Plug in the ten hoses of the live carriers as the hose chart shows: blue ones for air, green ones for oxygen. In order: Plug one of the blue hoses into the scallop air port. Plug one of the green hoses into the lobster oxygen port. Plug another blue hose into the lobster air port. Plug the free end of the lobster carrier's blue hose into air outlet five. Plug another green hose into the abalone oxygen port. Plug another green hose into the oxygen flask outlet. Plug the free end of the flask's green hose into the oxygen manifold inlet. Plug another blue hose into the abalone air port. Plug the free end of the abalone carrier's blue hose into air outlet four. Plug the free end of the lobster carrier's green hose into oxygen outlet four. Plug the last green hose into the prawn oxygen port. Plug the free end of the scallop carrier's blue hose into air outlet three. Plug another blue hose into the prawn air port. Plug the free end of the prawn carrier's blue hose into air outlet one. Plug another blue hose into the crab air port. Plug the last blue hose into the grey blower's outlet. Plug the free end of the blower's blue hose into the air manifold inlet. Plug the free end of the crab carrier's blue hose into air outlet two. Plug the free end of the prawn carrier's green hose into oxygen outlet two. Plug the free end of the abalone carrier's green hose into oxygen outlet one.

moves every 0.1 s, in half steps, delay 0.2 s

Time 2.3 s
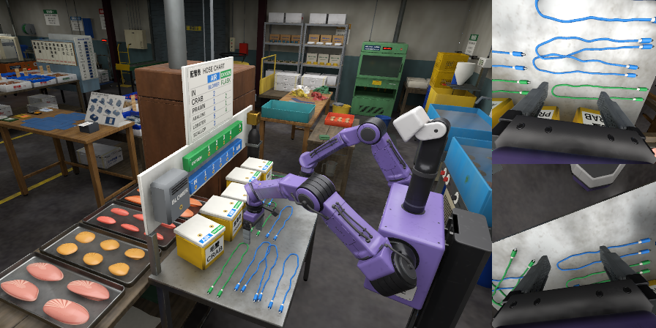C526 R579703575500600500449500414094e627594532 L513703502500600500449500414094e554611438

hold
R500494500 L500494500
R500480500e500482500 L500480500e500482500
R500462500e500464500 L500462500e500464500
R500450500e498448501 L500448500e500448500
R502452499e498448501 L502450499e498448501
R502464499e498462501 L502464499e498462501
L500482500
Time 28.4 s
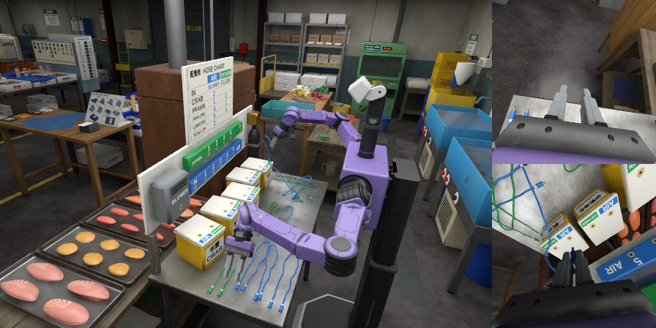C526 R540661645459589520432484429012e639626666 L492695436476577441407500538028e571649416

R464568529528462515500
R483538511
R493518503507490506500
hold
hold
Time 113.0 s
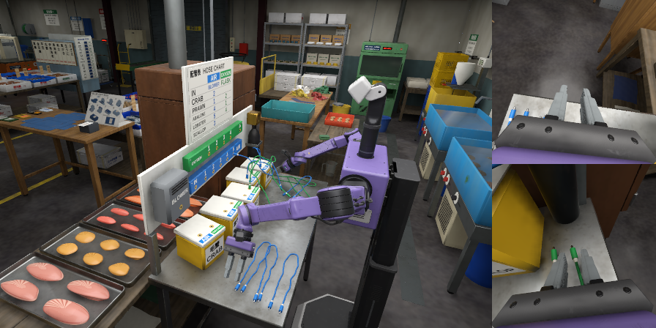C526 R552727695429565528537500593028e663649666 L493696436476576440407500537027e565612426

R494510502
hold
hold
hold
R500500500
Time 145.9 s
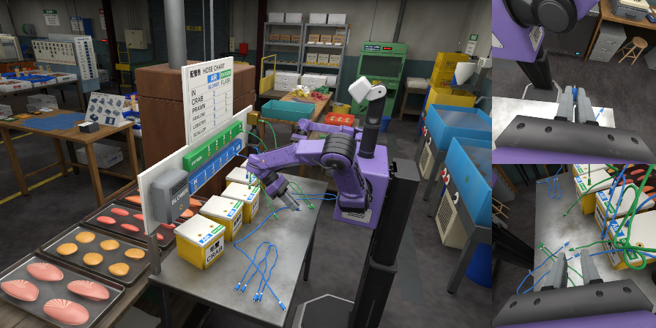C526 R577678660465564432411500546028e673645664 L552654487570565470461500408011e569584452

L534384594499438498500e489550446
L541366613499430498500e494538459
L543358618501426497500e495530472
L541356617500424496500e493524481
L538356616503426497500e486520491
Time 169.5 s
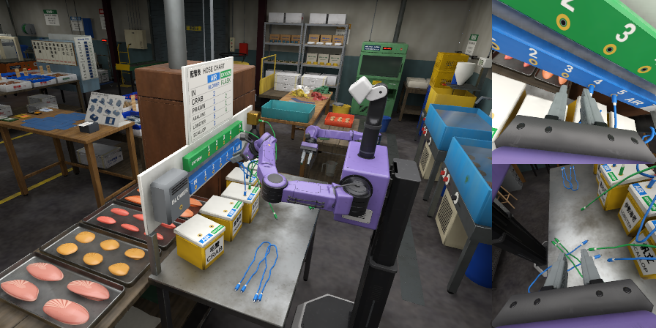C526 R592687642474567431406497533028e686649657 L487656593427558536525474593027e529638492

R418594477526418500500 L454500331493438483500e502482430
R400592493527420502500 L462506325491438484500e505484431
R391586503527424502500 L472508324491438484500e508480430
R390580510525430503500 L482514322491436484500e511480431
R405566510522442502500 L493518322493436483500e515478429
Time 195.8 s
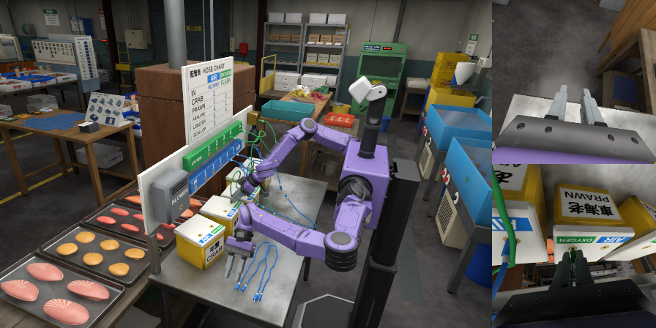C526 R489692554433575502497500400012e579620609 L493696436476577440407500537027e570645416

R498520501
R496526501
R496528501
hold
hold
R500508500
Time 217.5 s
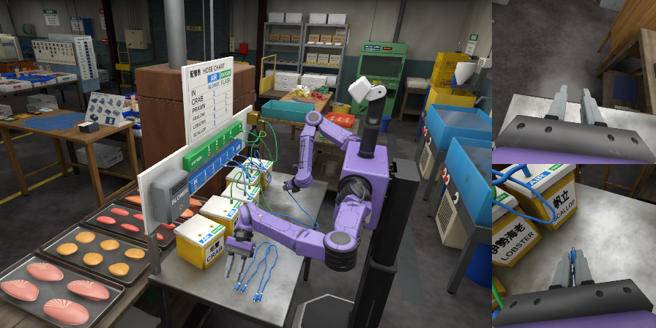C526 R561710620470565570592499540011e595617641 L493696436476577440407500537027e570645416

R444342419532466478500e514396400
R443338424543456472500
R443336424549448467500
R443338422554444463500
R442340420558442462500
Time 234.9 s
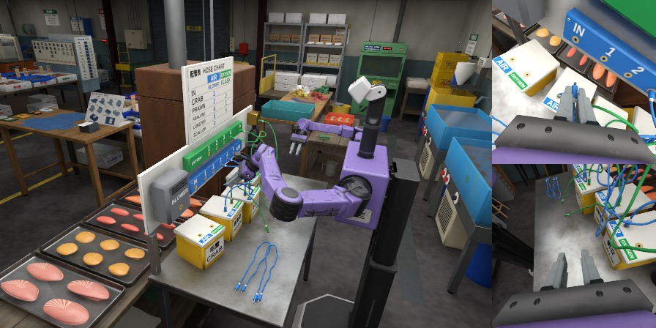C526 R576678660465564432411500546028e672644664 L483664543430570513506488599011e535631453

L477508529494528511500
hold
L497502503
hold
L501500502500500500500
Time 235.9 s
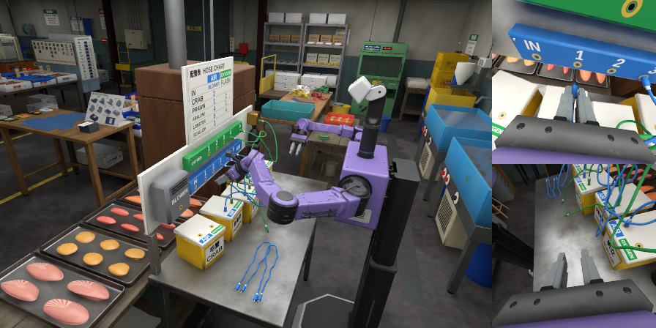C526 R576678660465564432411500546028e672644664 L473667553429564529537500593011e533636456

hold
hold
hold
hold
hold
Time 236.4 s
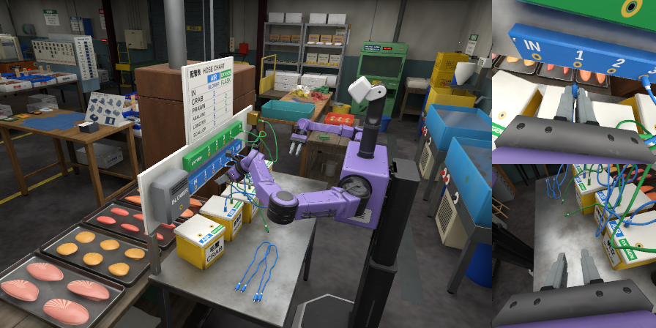C526 R576678660465564432411500546028e672644664 L473667553429564529537500593011e533636456

hold
hold
hold
hold
hold
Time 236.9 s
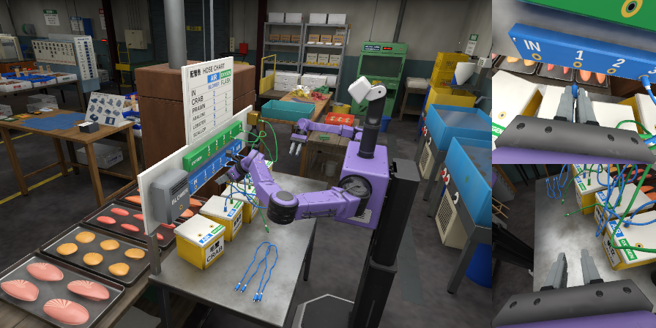C526 R576678660465564432411500546028e672644664 L473667553429564529537500593011e533636456

hold
L485500506
L470502510501500502500
L451502518501500504500
L444502520502500506500
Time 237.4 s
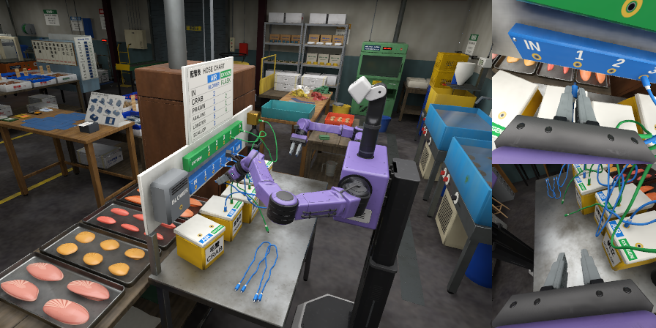C526 R576678660465564432411500546028e672644664 L473667553429564529537500593011e533636456

L450500520
L461500516501500504500
L474500510
L483500507
L486500503
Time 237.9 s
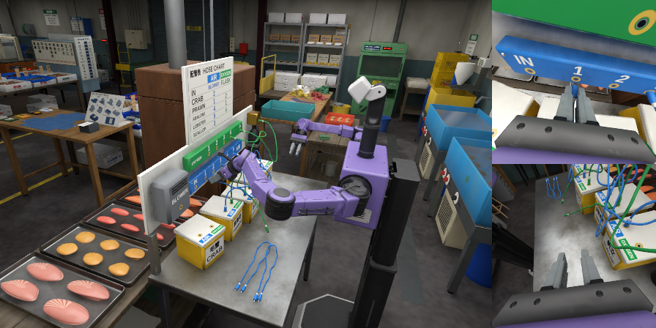C526 R576678660465564432411500546028e672644664 L464667557427562529537500593011e531636462

hold
hold
hold
L497500499e501508493
L507498495
L509496494
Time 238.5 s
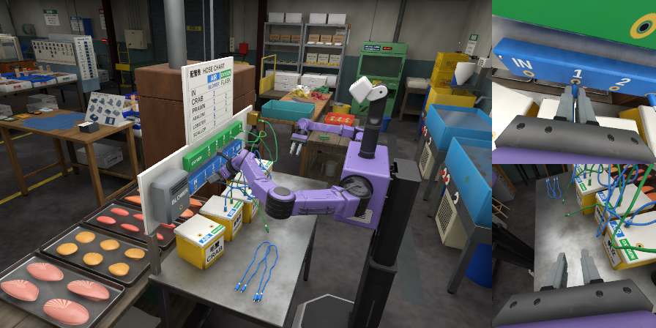C526 R577677660465564432411499546028e672644664 L463667557428563529537500593011e531636463

L507494497
L502492499
R501498497 L494494502
L487500505
L483502507
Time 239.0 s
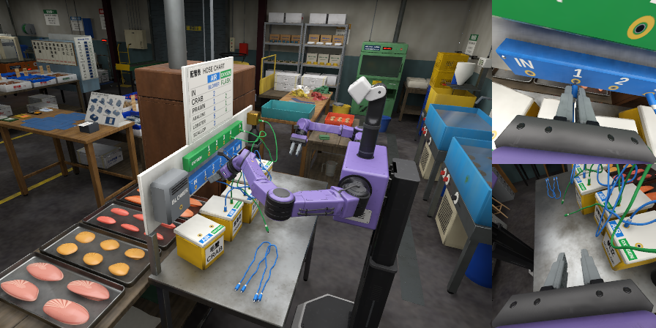C526 R576677660465564432411500546028e672644664 L464666557427562529537500593011e531636461

L486502503
hold
R501500502 L492502501
hold
hold
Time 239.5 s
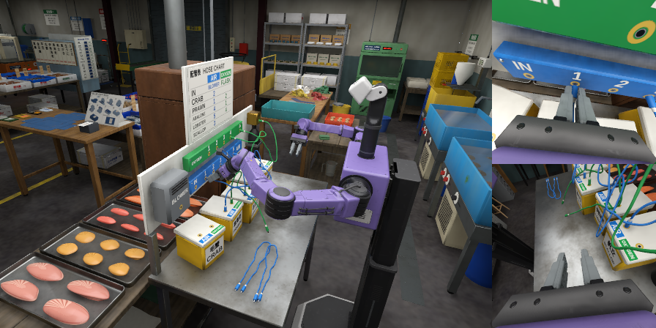C526 R576677659465564432411499546028e672644664 L462666558427562529537500593011e531636463

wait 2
L486504503501500504500
L483504505503500507500
L477506507504500511500
L475506508504500511500
L475506508
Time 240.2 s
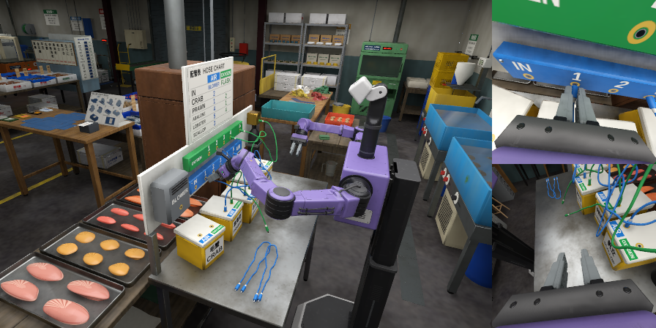C526 R577677660465564432411499546028e673644664 L462666558426561529537500593011e531636463

R493504503 L481504506
L494502500500500500500
L503500497499500498500
L505500496
hold
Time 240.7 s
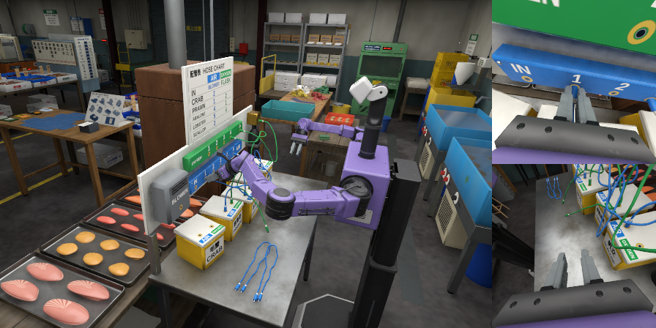C526 R577677660465564432411499546028e672644664 L461666558424558531537500593011e531637463

hold
R501498497 L505500496
hold
hold
hold
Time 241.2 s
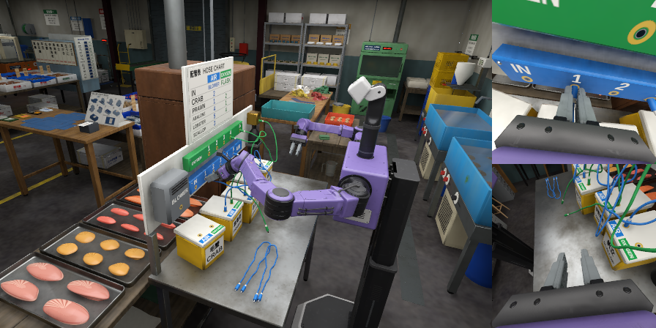C526 R576678660465564432411500546028e672644664 L461666558424558531538500593011e531636462

hold
L505500496499498498516
hold
hold
R502498499 L500498500
L506494500e500506496
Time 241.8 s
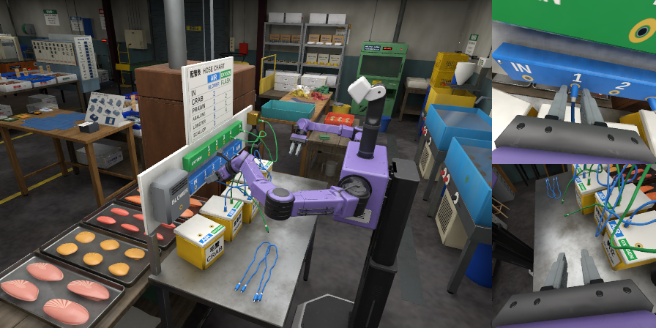C526 R576678660465564432411500546028e672644664 L461667558425558530537500593027e531636462

L519484494
L544466480
L571448461
L585438432500492500496
R502500499 L586444399497478497500e536476423
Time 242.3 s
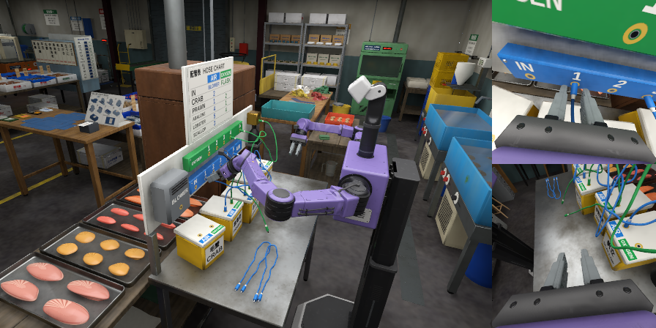C526 R576677660465564432411500546028e672644664 L464665557425559530537500593027e532636461

L576466366496460495493e539480426
L560494342493442494500e539490431
L549524332493432492500e536496440
L540550331491426493500e531506449
L538574336491424493500
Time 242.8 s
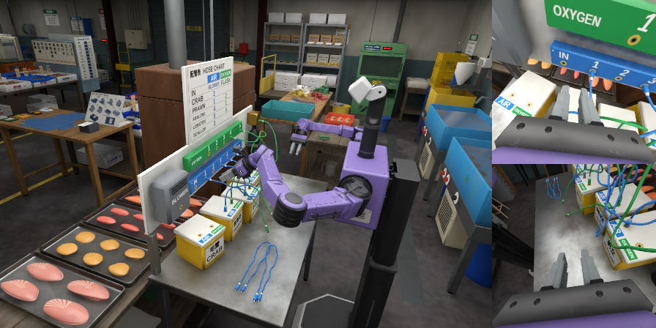C526 R576678660465564432411500546028e672644664 L479655537422560517521501598020e538632446

L534592344491424493500
L536606354491426493500
L536616365491428493500
L538626375491430493500
L539634383491432493500e498530501
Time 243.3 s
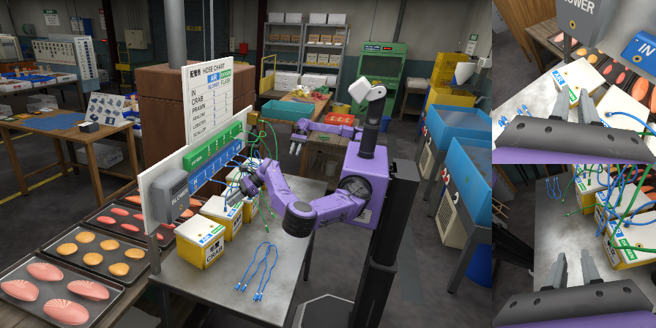C526 R576678660465564432411500546028e672644664 L487669506426563475473506596020e544634437

L539640394493432494500e492532507
L541646404493432494500e485536517
Re498496501 L541646415493434494500
L543644425491436495500
L539624441493442494500
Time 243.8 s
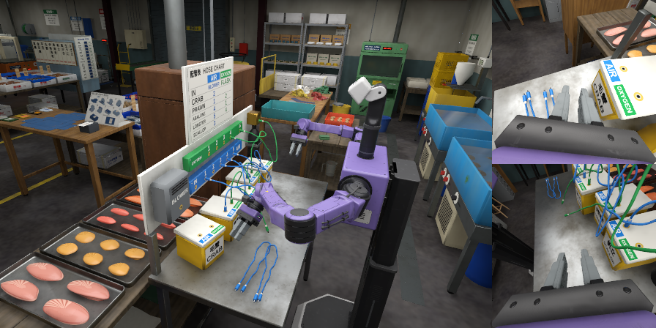C526 R576678660465564432411500546028e672645664 L494695483448564443433512573020e544639436

L531594459494454496500e477528535
L521558477497468497500e486522523
Le494514511
L507512495
hold
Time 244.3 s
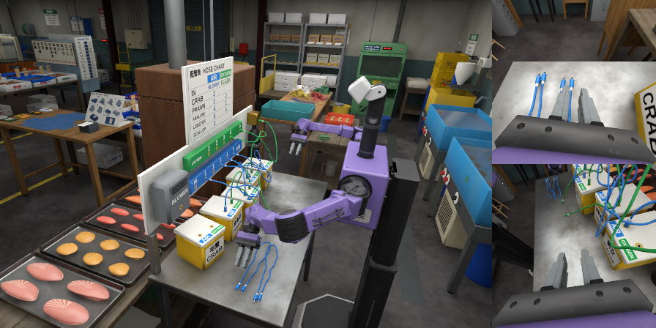C526 R576678660465564432411500546028e673644664 L501718472475562425412517544020e539645443

hold
hold
L491498488501500497500
L481500475500500496500
L471506454497500488500
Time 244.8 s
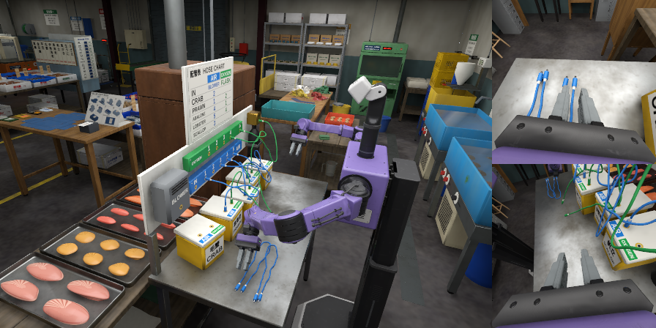C526 R576678660465564432411500546028e673644664 L502720471478562424410517541020e539645444

L466518442497500482500
L475530448497500482500
L487540462497500486500
L500540478
L506536489
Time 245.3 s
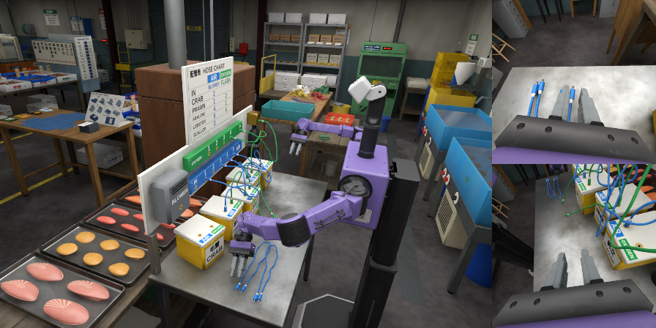C526 R576678660465564432411500546028e672644664 L497722463484562424412526540020e541646441

L507524495
L504516499
hold
L500506500501500502500
L496504501505500507500
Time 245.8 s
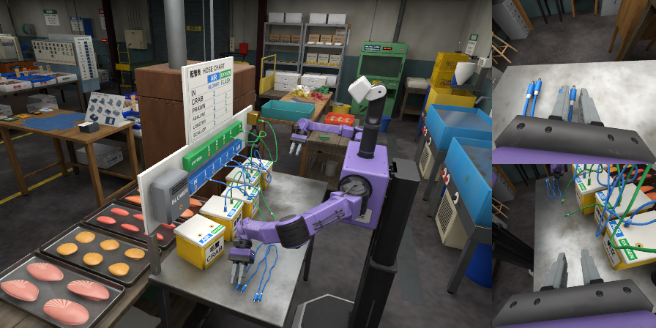C526 R576678660465564432411500546028e672644664 L497728461484562423413528540020e541649442

L494504502508500514500
L493506503512500525500e515506479
L494506502516500535500e522506470
L496506501517500536500
L496506501515500531500
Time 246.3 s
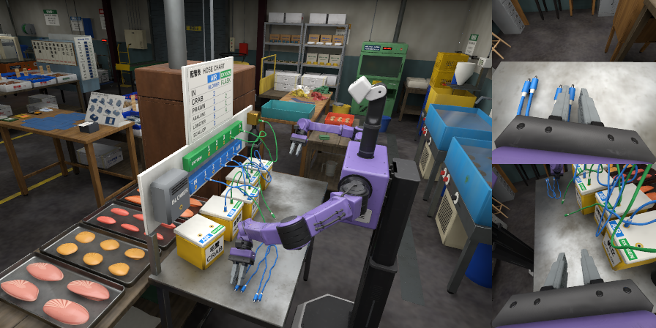C526 R576678660465564432411500546028e672644664 L496729461479563426411519541020e541649440

L498504501510500520500
hold
hold
hold
hold
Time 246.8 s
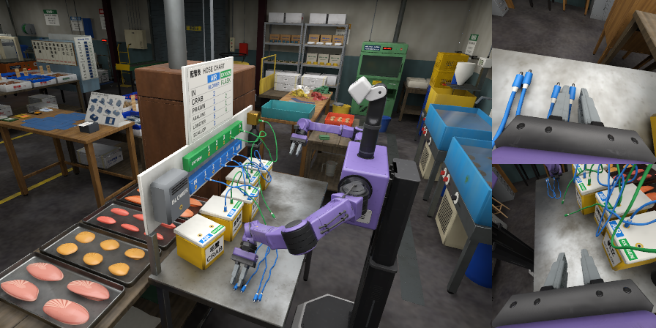C526 R576677660465564432411500546028e672644664 L496730461468565431409500542020e545649436

L500500500500500500480
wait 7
L499502498
hold
hold
hold
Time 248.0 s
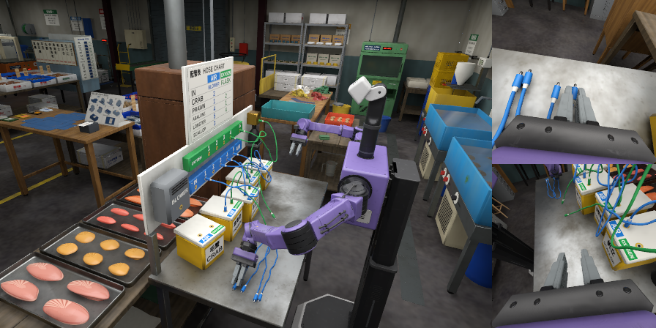C526 R576678660465564432411500546028e672644664 L496730461468565431409500542011e545649436

L501484497
L500462500
L501422508508498503500
L501390519517494510500
L504370533538486519500
L506366543556480527500
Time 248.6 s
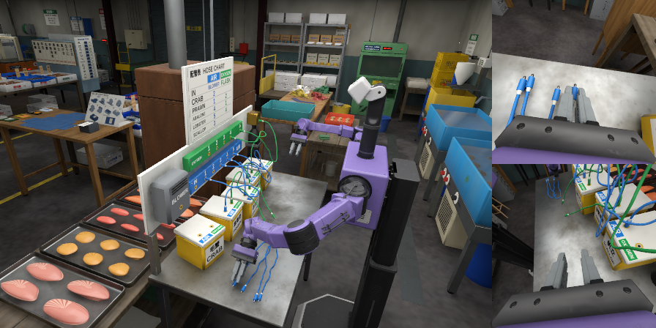C526 R576678660465564432411500546028e672644664 L496723462468566432409499542011e546648434

L509368548570476534500
L510370552576474539500
L512368551578474540500
L512366551578474540500
L512360551580474539500
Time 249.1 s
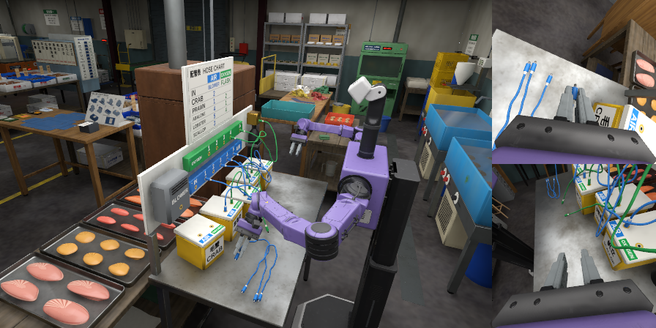C526 R576678660465564432411500546028e672644664 L498697470461581457408467522011e558642423

L511356549580474539500
L512350547580474537500e560512472
L513346544580474537500e555510476
L514340540580474539500
L515336537580474539500
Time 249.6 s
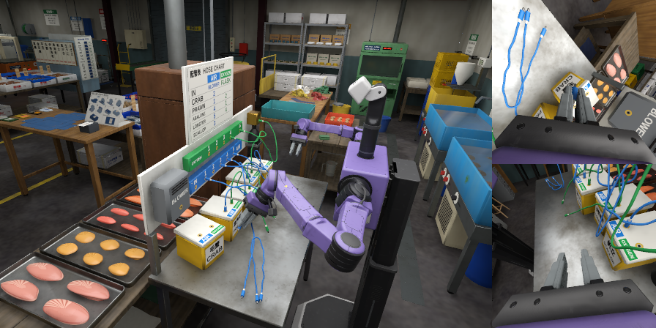C526 R576677660465564432411500546028e672644664 L500670480443582493420443481011e573644414

L515330531579474542500
L517328526578476540500
L516330519578476540500
L517332515578476540500
L513342510578476540500
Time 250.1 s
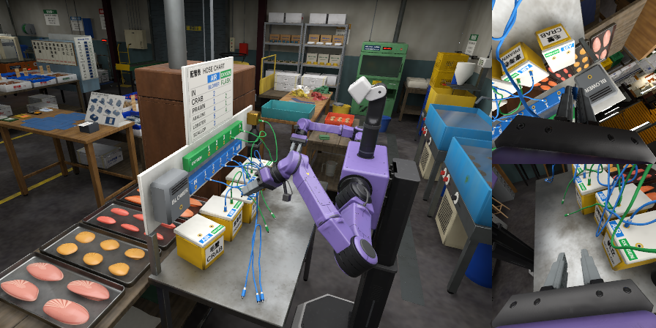C526 R576678660465564432411500546028e672644664 L503637487422560520443446437011e580646412

L506356509575478537500
L490396513562482531500
L470444516548486524500
L452510519530490510500
L441566515513494495500
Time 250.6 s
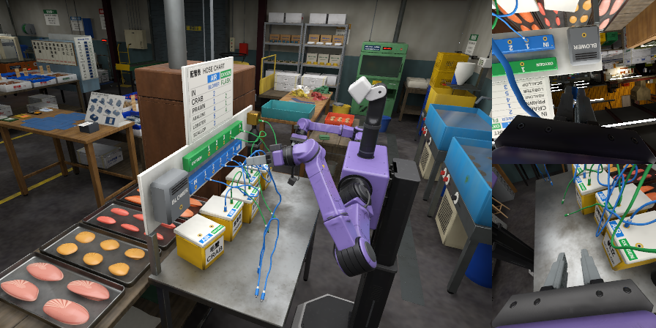C526 R576677660465564432411500546028e672644664 L504609489408526528465474410011e580646412

L435612511503498481500
L431638506500500472500
L425652502497500467500
L421660502497500460500
L416662499496500458500
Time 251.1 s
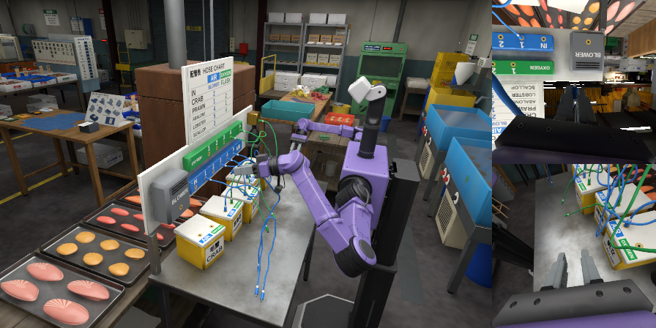C526 R576678660465564432411500546028e673644664 L492624492408530527467484407011e580646412

L412660501495500457500
L408658500495500455500
L405652504496500452500
L405644506496500452500
L410632506497500454500
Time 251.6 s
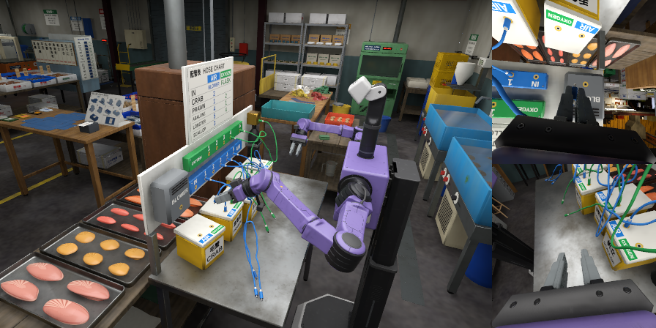C526 R576678660465564432411500546028e673644664 L475655492420555526464491407011e573644414

L431606506496500463500
L454576503497500471500
L477542503
hold
hold
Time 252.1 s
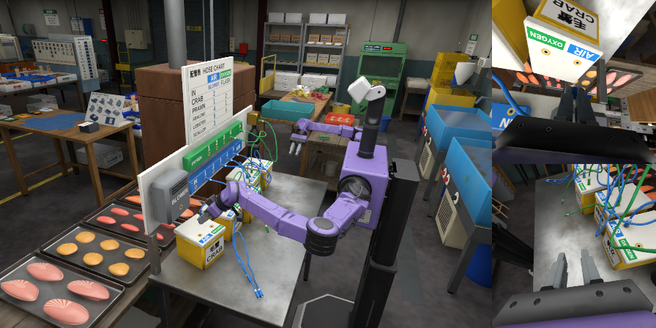C526 R576678660465564432411500546028e673644664 L460678493438575524463499407011e558638423

hold
hold
hold
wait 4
L501516502
L501534502
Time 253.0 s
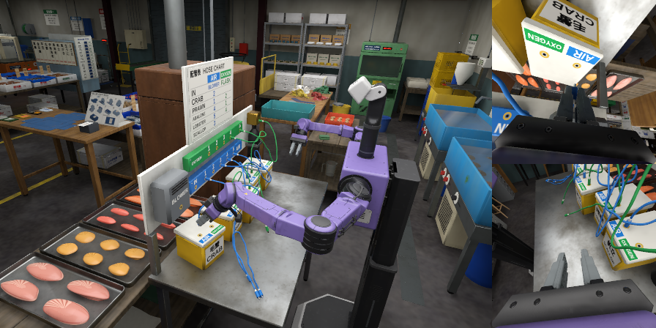C526 R576678660465564432411500546028e672644664 L460680493440576524463500407011e556638425

L503552501503500501500
L503560501503500503500
L503554501
L501542502
L499528503
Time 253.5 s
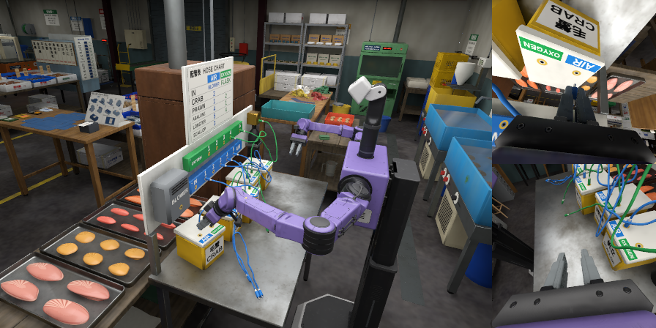C526 R576678660465564432411500546028e672644664 L460686493439576525463500407011e556639424

L498520501
L498512501
hold
hold
hold
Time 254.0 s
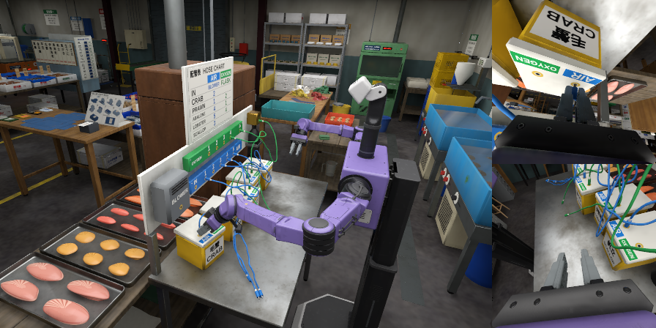C526 R576677660465564432411500546028e672644664 L460692493438575525463500407011e556640425

L498512501
L498518501
L498524501e494508502
L496528501e494512502
L496528501e495510504
L498524501
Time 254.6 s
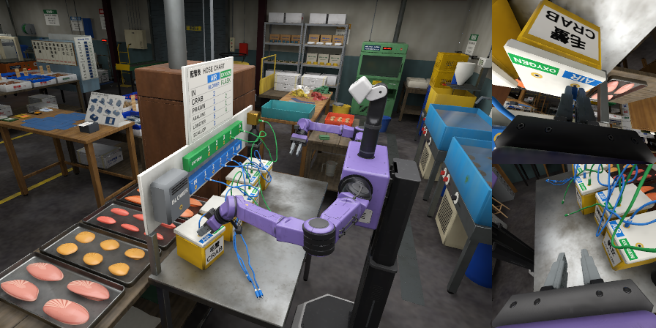C526 R577677660465564432411499546028e672644664 L460692493437574525463500407011e556640425

L500510500
L503498501
L503496501
hold
hold
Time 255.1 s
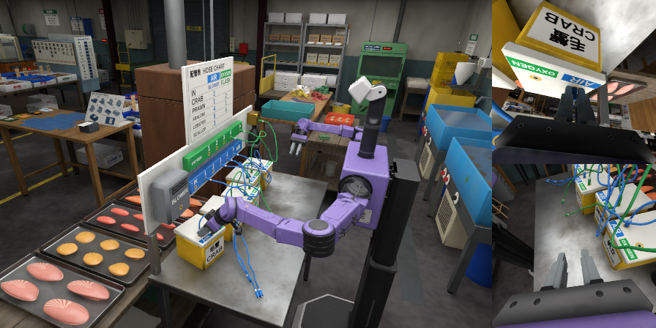C526 R576678660465564432411500546028e673644664 L460693493438574525463500407011e556641424

hold
R500500500 L502496499
hold
hold
R503500501 L503496501
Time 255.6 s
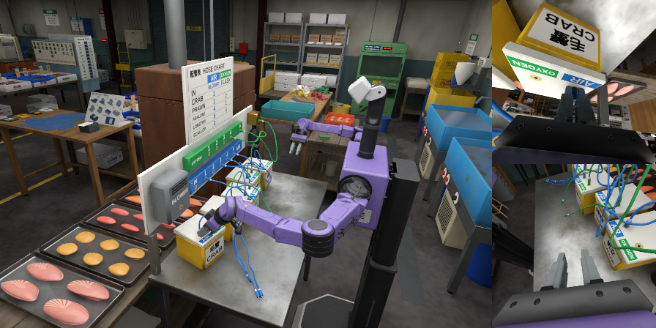C526 R576677660465564432411500546028e672644664 L460693493439575525463500407011e556641425

L503496501500500500517
hold
hold
hold
L503494497
L514482492
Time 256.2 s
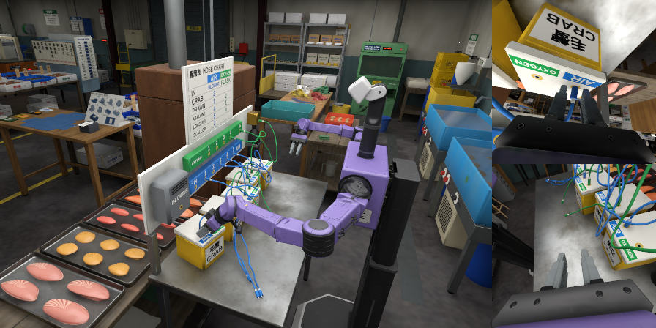C526 R576677660465564432411500546028e672644664 L460693493439575525463501407028e556641424

L535468484
L565460474497502497500
L595472462490510487495
L621500453477524470500
L634530448467536455496
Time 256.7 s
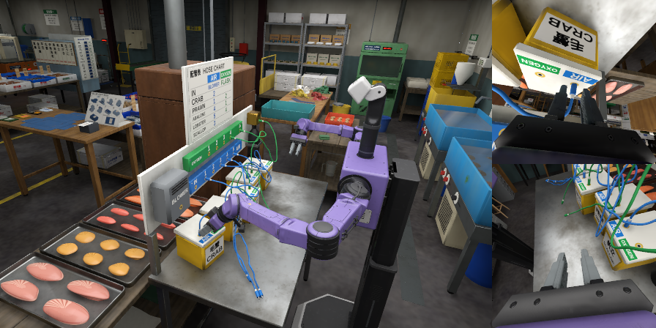C526 R576678660465564432411500546028e672644664 L464689492439575525463500407028e560641422

L634550446461546445500
L624562448456550440500
L613566448456550438500
L600566449456550438500
L589566447456550438500
